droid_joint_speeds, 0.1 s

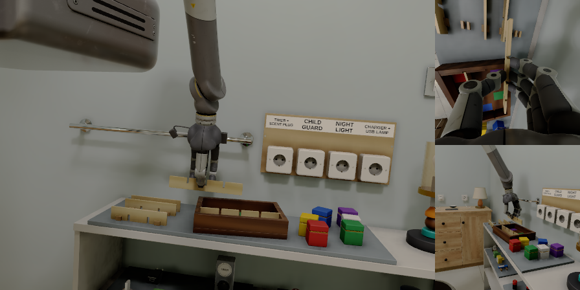R joints -9 61 1 87 4 22 -26, 713 133 122, 22 11 -97, 90 35 24, 0, tips 0 -13 175, 30 10 178, 0 9 178, -30 9 178. Torso joints 944. Camera -190 -338 323, 90 43 -9, 43 -90 7

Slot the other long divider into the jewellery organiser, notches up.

[0.53, 0.14, 0.15, -0.32, -0.45, 0.67, -0.56, 1.00, 0.000, 0.000, 0.000, 0.000, 0.000, 0.000, 0.000, 0.000, 0.000, 0.000, 0.000, 0.000, 0.014]
